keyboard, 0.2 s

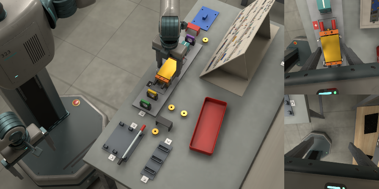R -419 1174 456, 0 100 0, -69 0 -72, 128. L 46 1271 887, 0 100 0, 85 0 -53, 76. Base. Camera 2198, -4 86 52, 100 5 0

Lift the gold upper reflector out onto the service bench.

L> x27
